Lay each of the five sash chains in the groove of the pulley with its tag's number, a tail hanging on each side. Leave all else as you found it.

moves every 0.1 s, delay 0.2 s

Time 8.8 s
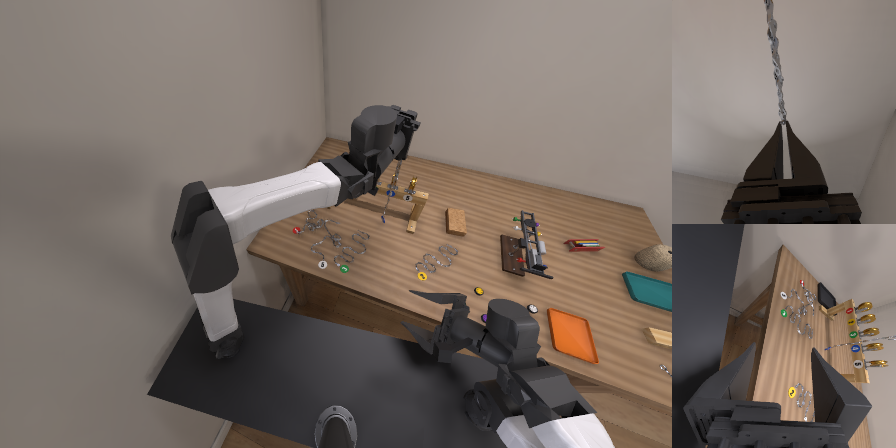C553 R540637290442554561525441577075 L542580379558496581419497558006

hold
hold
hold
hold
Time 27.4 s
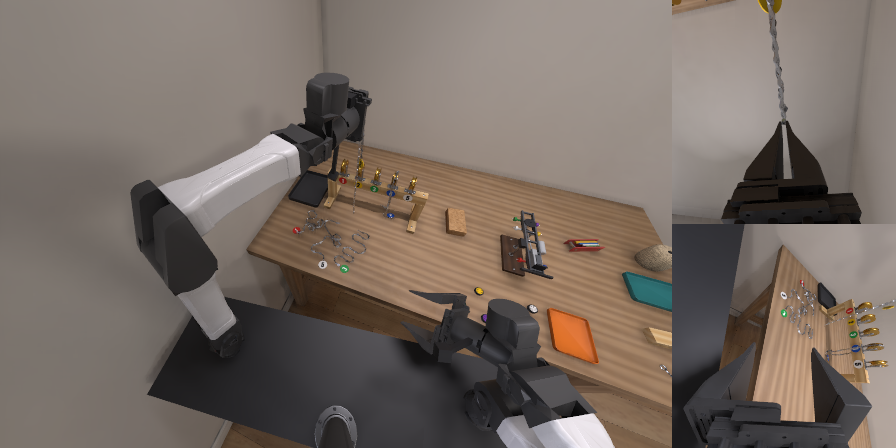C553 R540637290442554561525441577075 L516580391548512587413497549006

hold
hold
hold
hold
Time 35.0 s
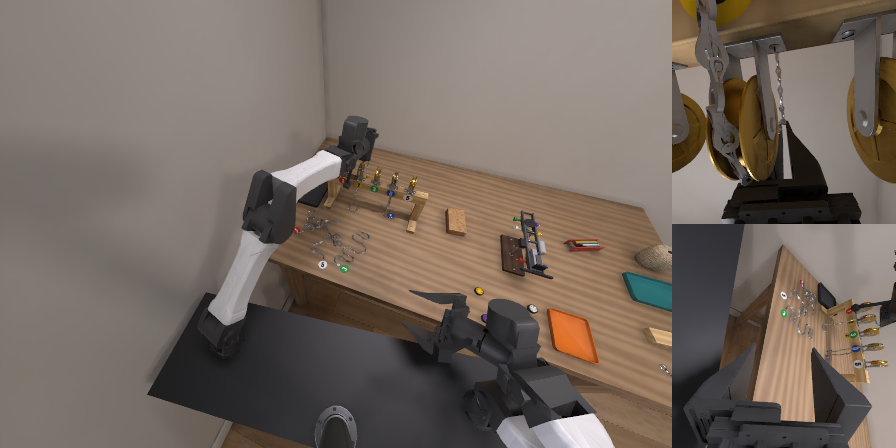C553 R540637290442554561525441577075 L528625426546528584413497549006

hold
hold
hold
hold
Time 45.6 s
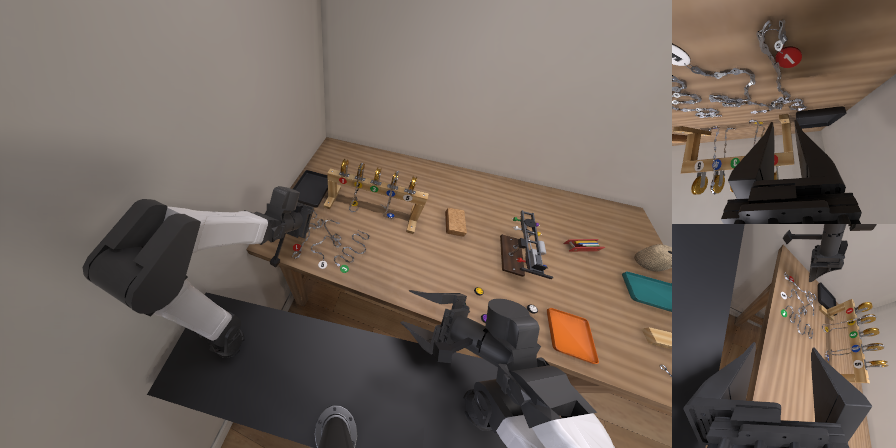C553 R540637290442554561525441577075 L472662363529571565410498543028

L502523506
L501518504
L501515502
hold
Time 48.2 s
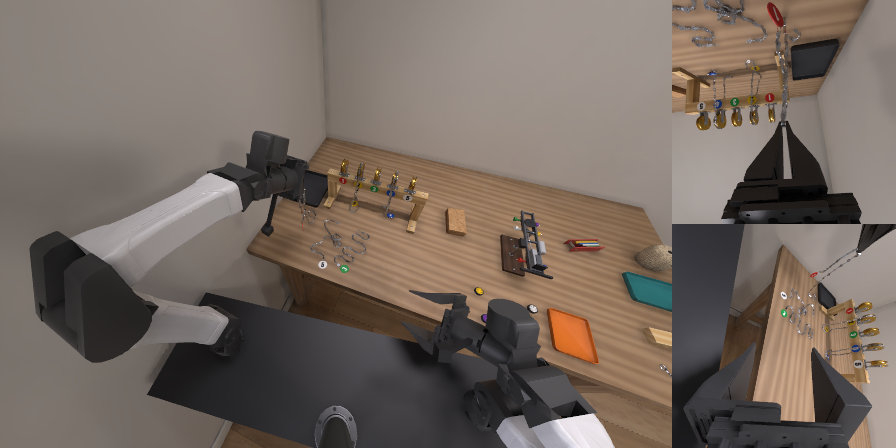C553 R540637290442554561525441577075 L475613367535558574410497544006

L530448533515506492500
L533461537515505492500
L533469538515505492500
L531475537514505493500
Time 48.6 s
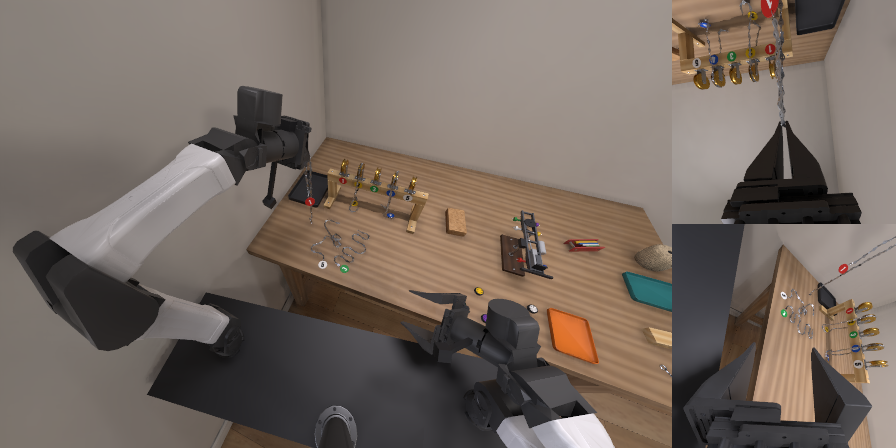C553 R540637290442554561525441577075 L482594375543544579413497549006

L528479533512504493500
L524482528510503494500
L520485523509503495500
L515488517507502496500
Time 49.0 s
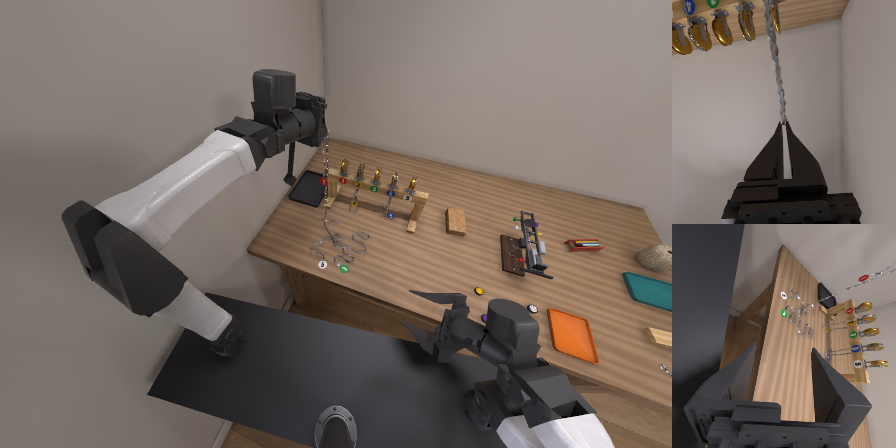C553 R540637290442554561525441577075 L494585388550527582415497553006

L511490512505502497500
L508492507
L505495504
L502496502502501499500
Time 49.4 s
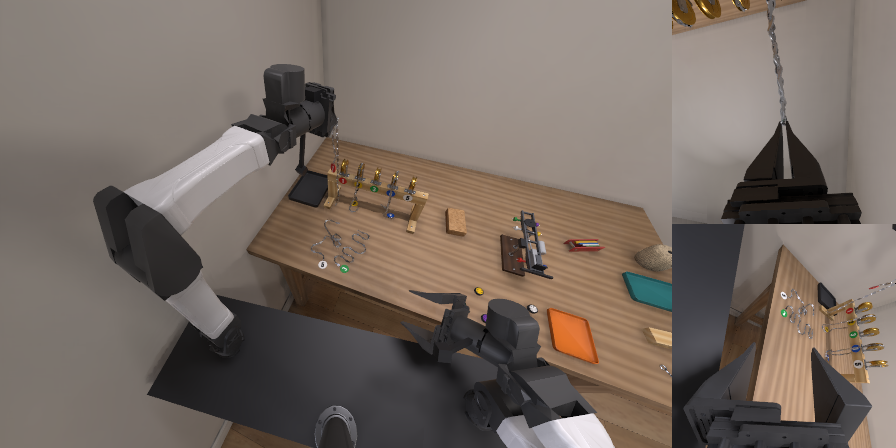C553 R540637290442554561525441577075 L499581395553518583416497554006

L502496501
hold
hold
hold
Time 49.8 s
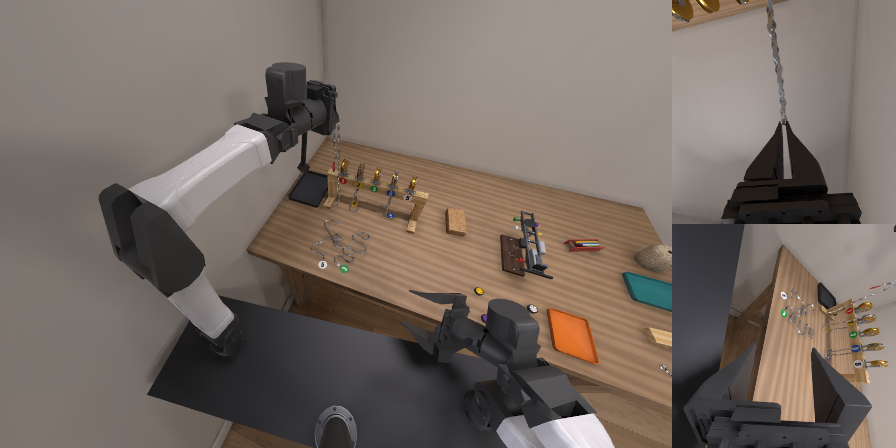C553 R540637290442554561525441577075 L500581396554517583417497555006

hold
hold
hold
hold
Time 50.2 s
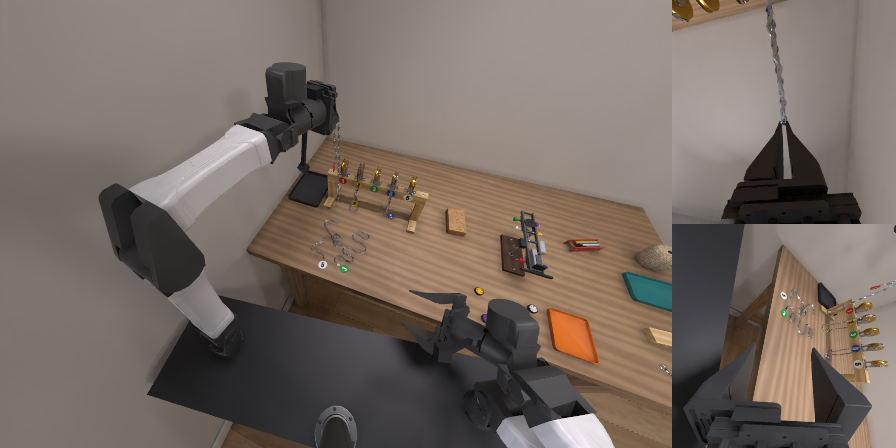C553 R540637290442554561525441577075 L500581396554517583417497555006

hold
hold
hold
hold
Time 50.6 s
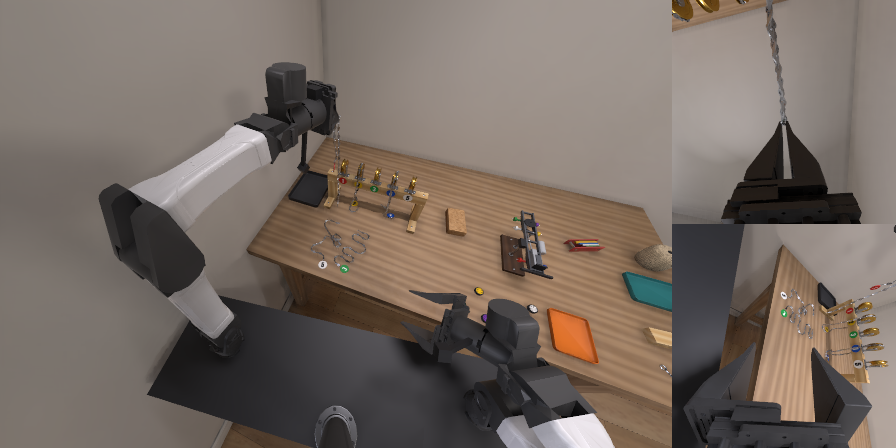C553 R540637290442554561525441577075 L500581396554517583417497555006

hold
hold
hold
hold
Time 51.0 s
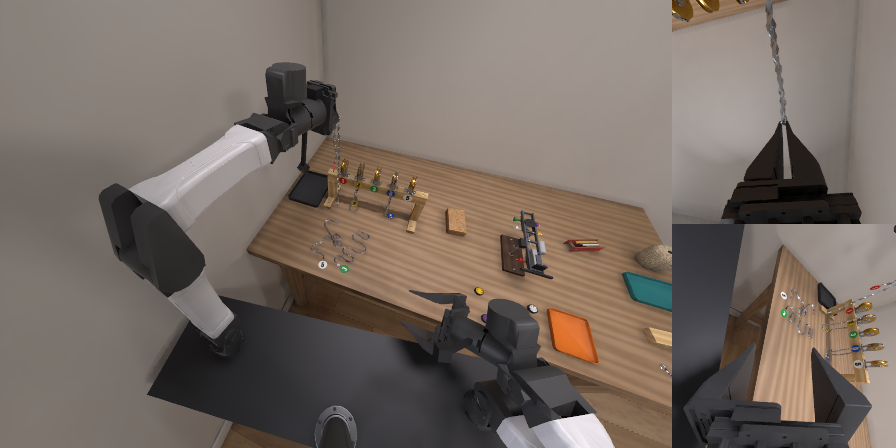C553 R540637290442554561525441577075 L500581396554517583417497555006

hold
L505498508504500498500
L509499516506500497500
L512500526506500496500
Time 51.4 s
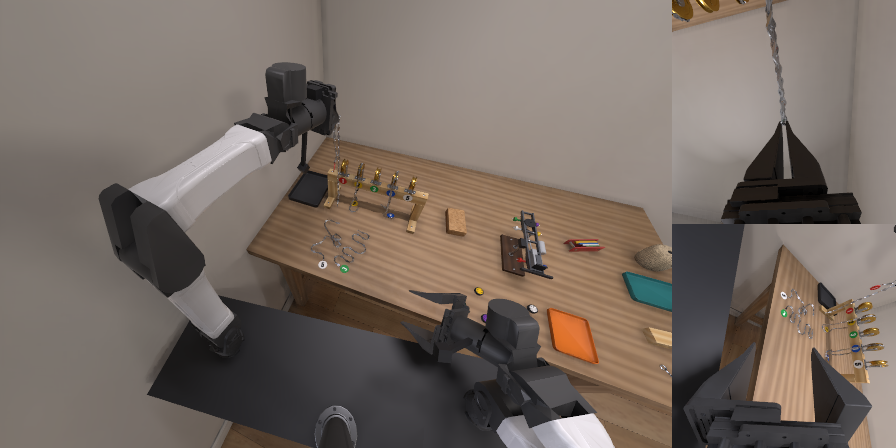C553 R540637290442554561525441577075 L500581396554517583417497555006

L515499534505501496500
L517497539505501497500
L516497541504500497500
L517498543504500498500
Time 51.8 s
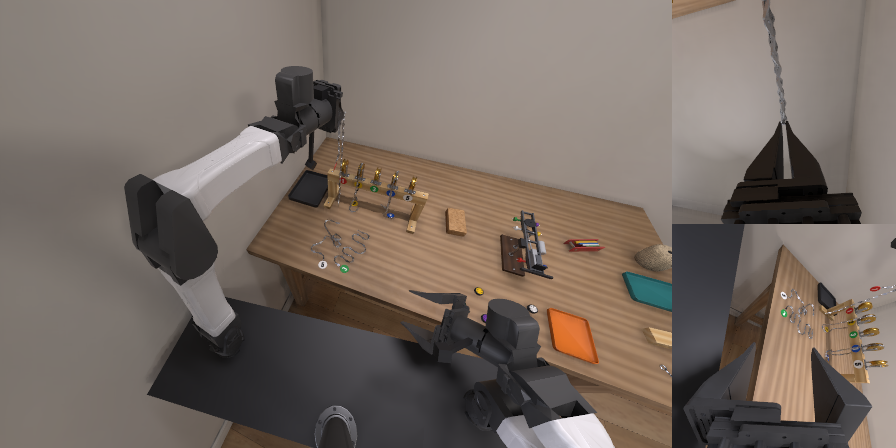C553 R540637290442554561525441577075 L504582404554511583416497555006

L517503541502500499500
L512524529496501503500
L507545516490501506500
L503559506486500509500
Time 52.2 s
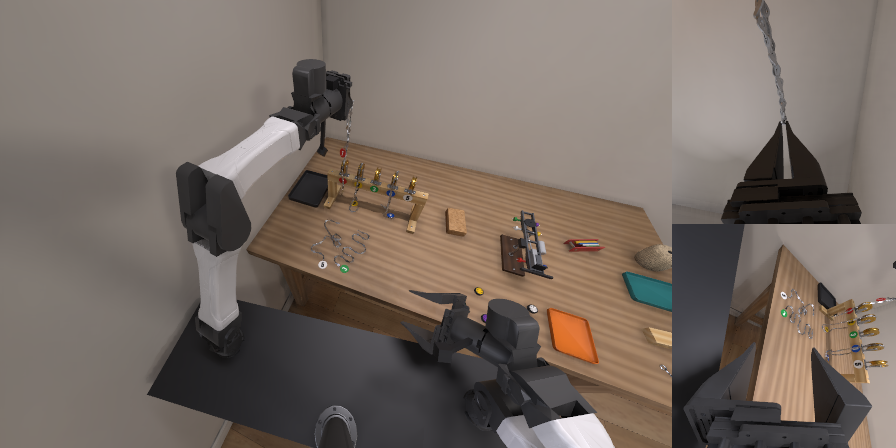C553 R540637290442554561525441577075 L510581420554506584416496554006

L501562501485500510500
L499559500486500510500
L500555501488500508500
L500550502490500507500
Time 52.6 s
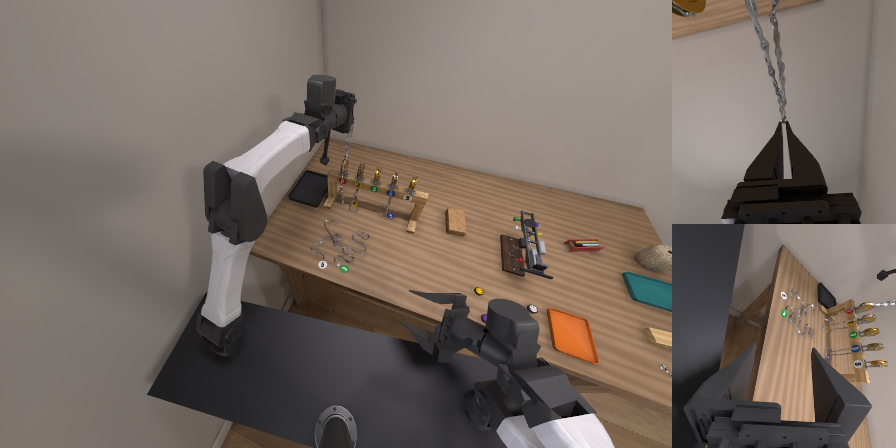C553 R540637290442554561525441577075 L512601424553525581417497555006

L500546502491500507500
L500537502493500506500
L500528501495500504500
L500516501497500502500
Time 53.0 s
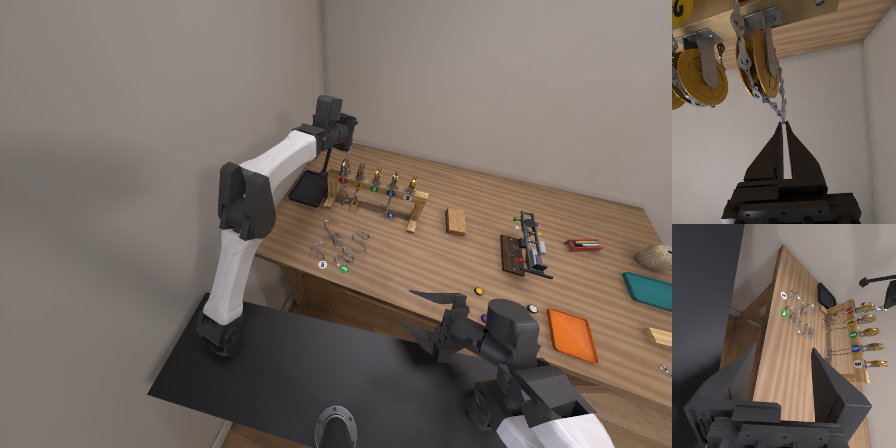C553 R540637290442554561525441577075 L512622424550543575417497556006

hold
hold
hold
hold
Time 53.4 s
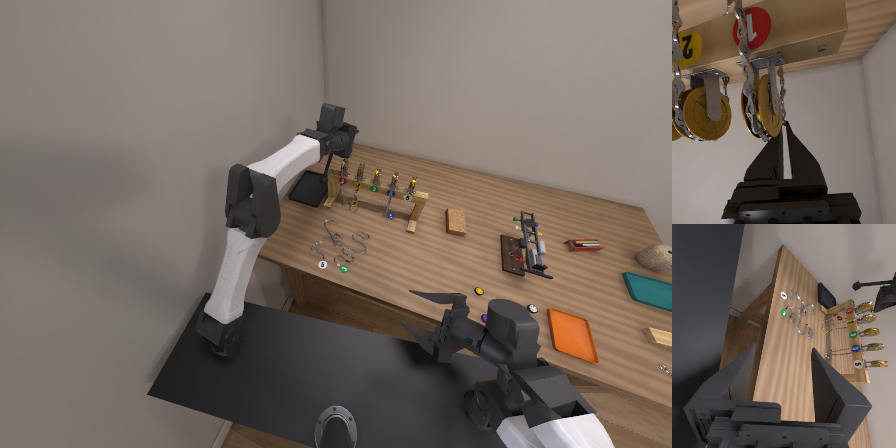C553 R540637290442554561525441577075 L512627424549547574417498556006

hold
hold
hold
hold
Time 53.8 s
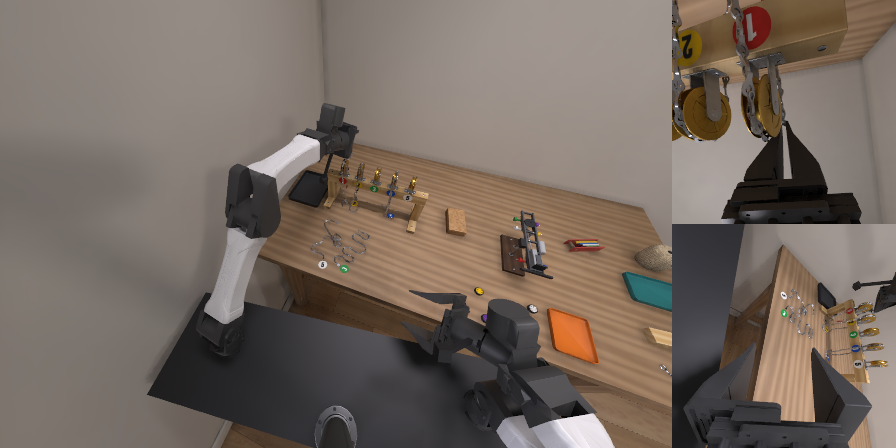C553 R540637290442554561525441577075 L512627424549547574417498556006

hold
hold
hold
hold
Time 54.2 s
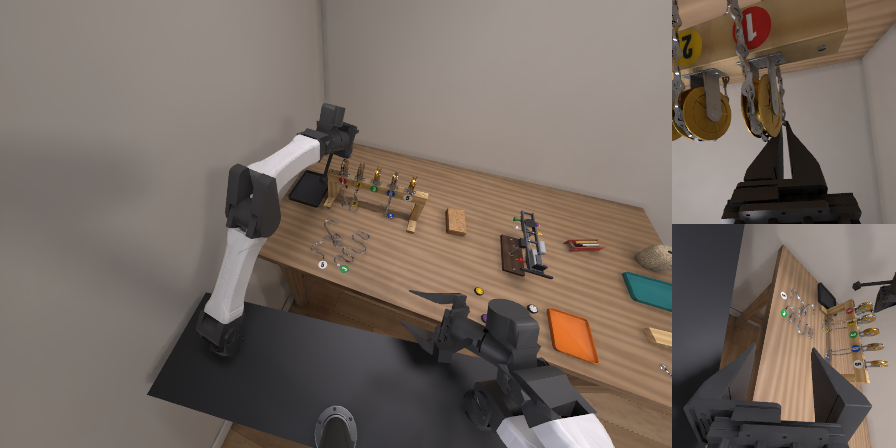C553 R540637290442554561525441577075 L512627424549547574417498556006

hold
hold
hold
hold
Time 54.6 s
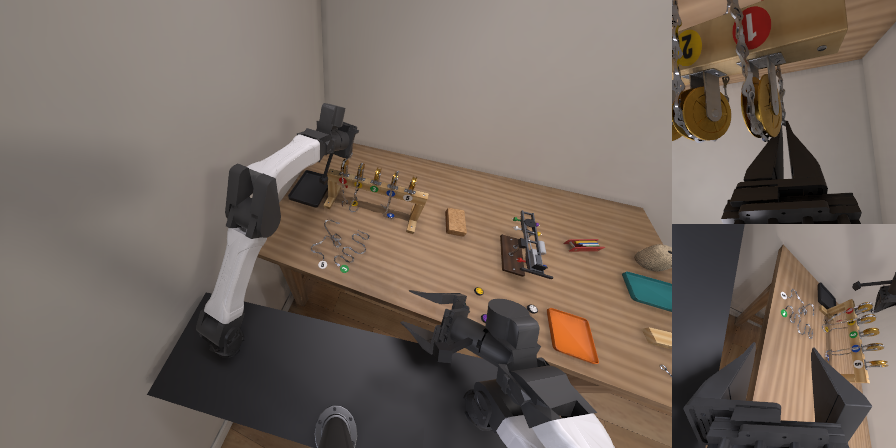C553 R540637290442554561525441577075 L512627424549547574417498556006

hold
hold
hold
hold
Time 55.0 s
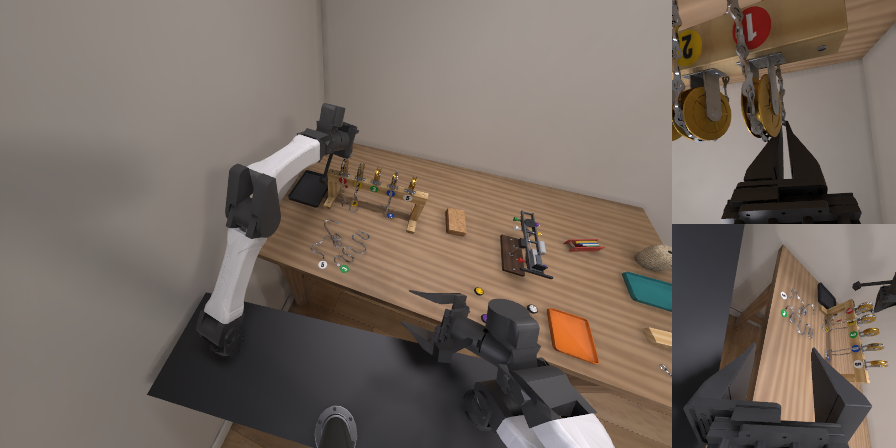C553 R540637290442554561525441577075 L512627424549547574417498556006

hold
hold
R499500505503497497500 L499502500500500501523
R498501510506494492494 L499501499
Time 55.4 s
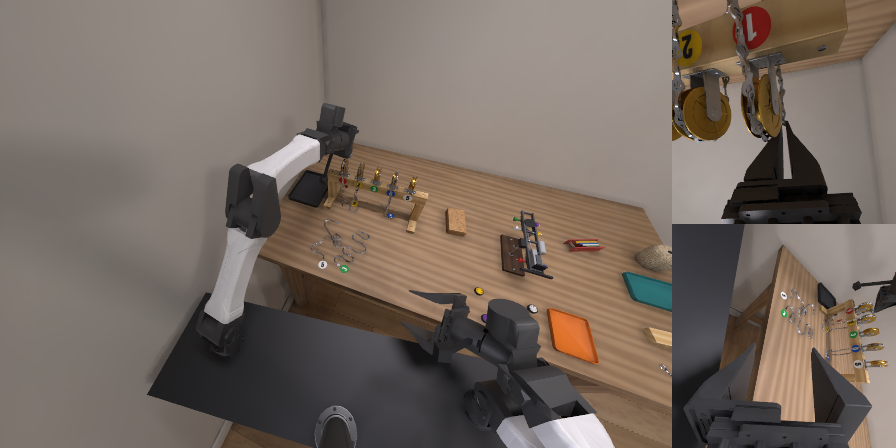C553 R540637290442554561525441577075 L512627424549547574417498556006

R496500518511489486500 L497497495
R495500526515485481493 L493490489499500501500
R493502536520480474500 L487478480499500501500
R492505542523476469493 L481472471498500502500
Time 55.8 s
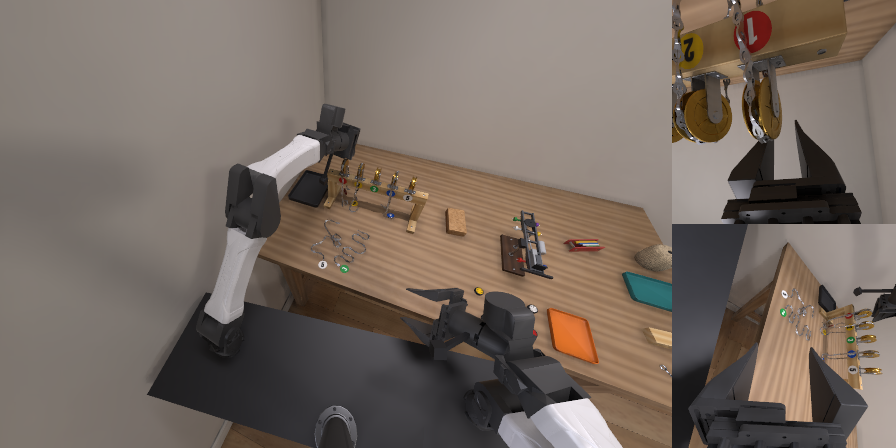C553 R539638295443556560510432573062 L511627423549547574417498556029

R492507546525473466500 L474473460497500503500
R492508547525472466493 L468480452495500504500
R492510547524471465500 L462494445492500505500
R492511546524471466493 L458505441491499506500
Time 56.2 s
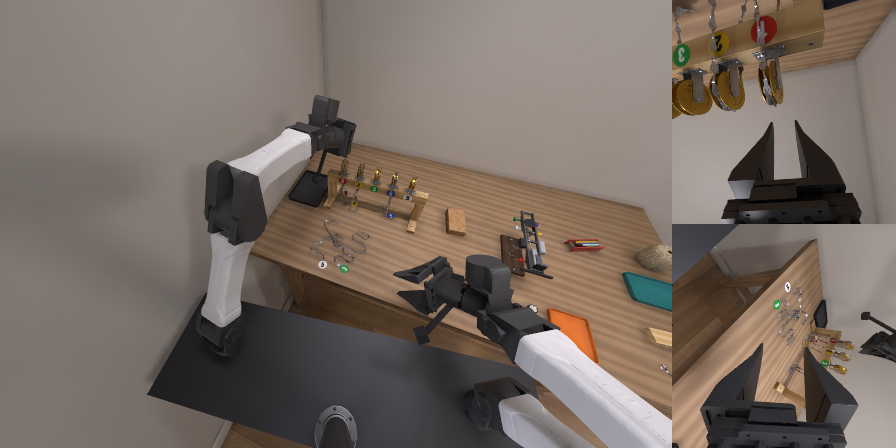C553 R536639308446560560468420551055 L505618414548549573417497556029

R492513547523470465500 L453509439492498506500
R492515547523469465493 L450507440494496504500
R492516545522469466500 L447504443496494502500
R493517543520470467496 L444503445498492501500
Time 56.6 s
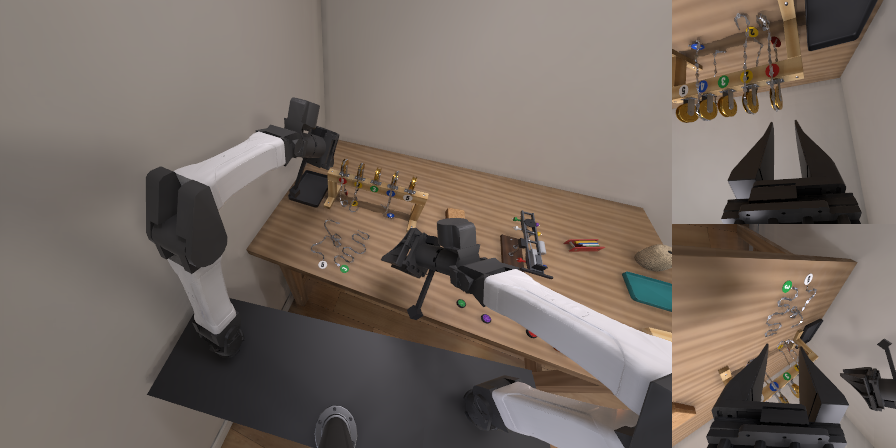C553 R533644327452565559420441499034 L488617390542559568416497554029

R493516539517473471500 L443502447499491501500
R494514533514476475500 L444501449499491501500
R496511524510482481500 L448501454499492501500
R498508516507488487500 L455502459499494500500
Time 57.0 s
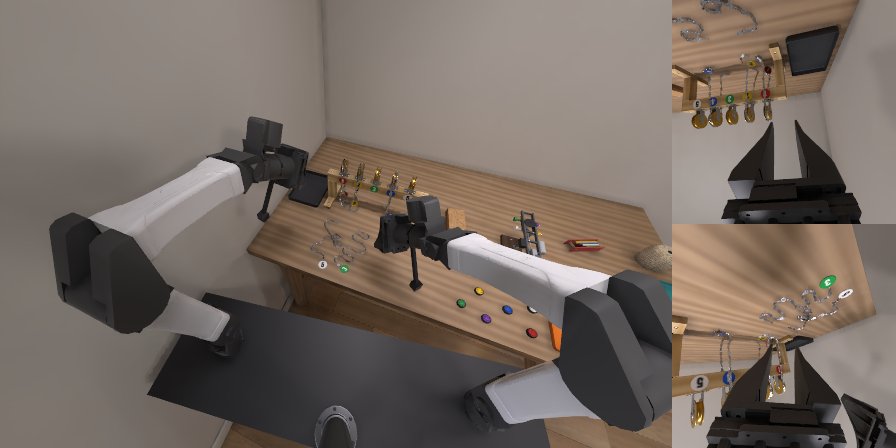C553 R530649342456567559411477460030 L470618373536561571412497547029

R499505508504494493500 L466502468499496500500
R499503503501497497497 L477502477499497500500
R500501502500499499497 L488501487
hold
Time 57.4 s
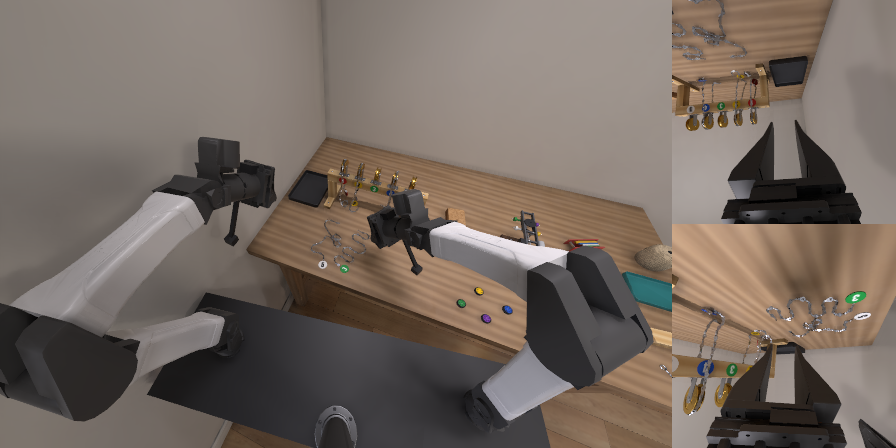C553 R529652349458569559418498443030 L453617358529561574408497538029

L499501497
R500501499
hold
hold
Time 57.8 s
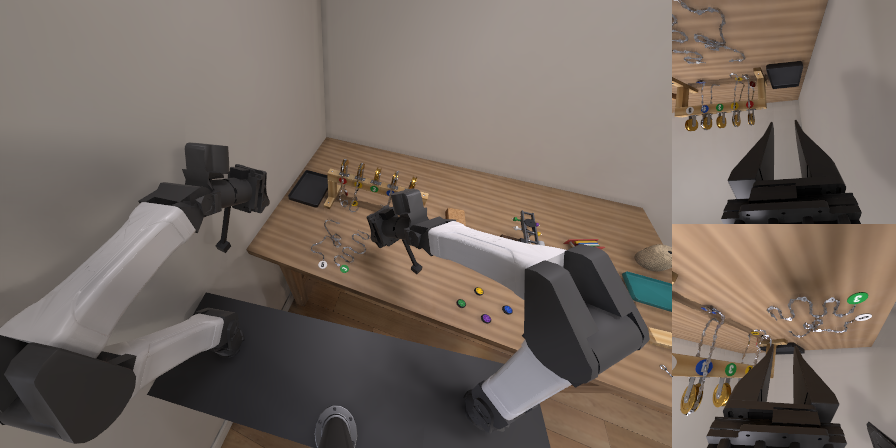C553 R529652349458569559418499443027 L450617355528561574407497537029

R497507502500499499500
R494514505
R490523509501498500500
R487530513
R485533514501498500500
R486533513501498500500
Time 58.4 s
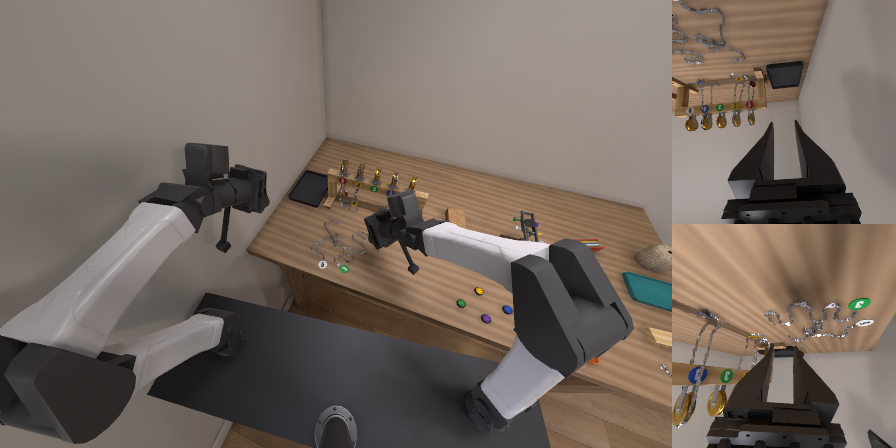C553 R526658351457569558419499442027 L450617355528561574407497537029

R490529511
R494525508
R496519505
R497515504
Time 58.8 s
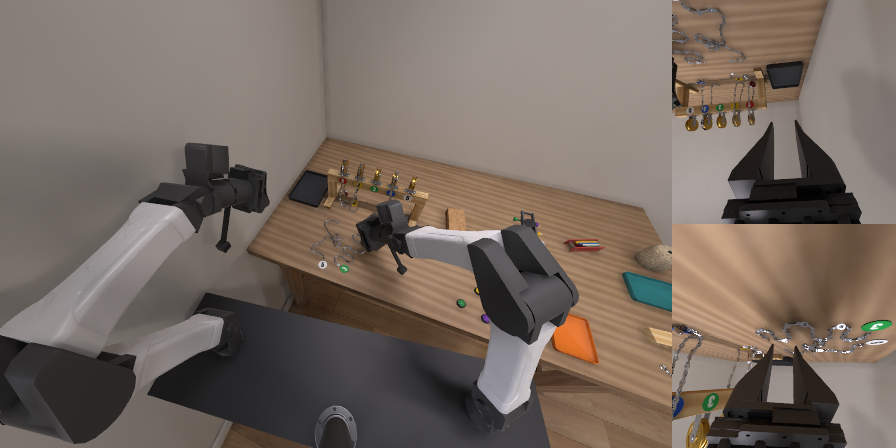C553 R522669355456569558420499440027 L450617355528561574407497537029

hold
hold
R500502501
R500502501500500500473
